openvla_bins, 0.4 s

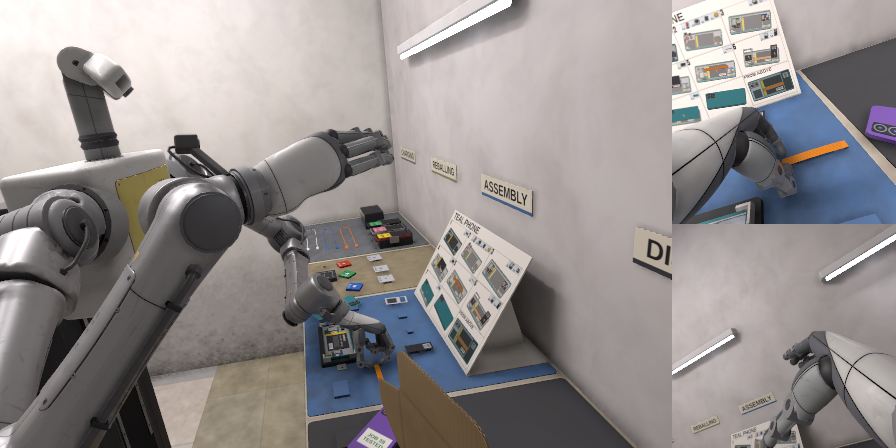R 5 -84 553, 39 -7 92, 82 -43 -38, 104, tips 9 -10 133, 25 112 135, 7 113 135, -11 113 131. L 99 346 974, 20 98 -2, -97 20 -17, 5, tips 17 -36 122, 19 -66 124, 6 -47 80, -10 -43 71. Base. Camera 628, -13 -95 -28

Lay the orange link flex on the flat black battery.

128 128 128 128 128 128 255 128 128 128 128 128 128 128 128 128 128 128 128 128 129 128 128 128 128 1 129 123 128 129 132 128 128 128 128 128 128 128 128 128 128
